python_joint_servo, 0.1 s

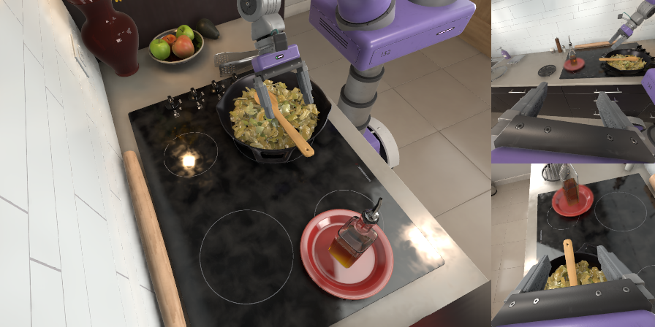R joints 64 6 -13 134 77 39 31, 244 -476 169, 66 0 -75, 1 -100 1, 89. L joints 10 18 -1 117 59 61 28, 434 79 322, 18 -91 -38, -94 -5 -33, 94. Torso joints 365. Camera 656 -731 670, -52 17 -84, 40 91 -7
right.servo_j([1.118, 0.113, -0.232, 2.334, 1.349, 0.674, 0.547])
right.gripper.move(0.089)
left.servo_j([0.180, 0.315, -0.022, 2.035, 1.030, 1.057, 0.495])
left.gripper.move(0.094)
torso.move(0.365)

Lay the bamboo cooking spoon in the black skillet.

right.servo_j([1.086, 0.063, -0.227, 2.269, 1.210, 0.676, 0.750])
right.gripper.move(0.094)
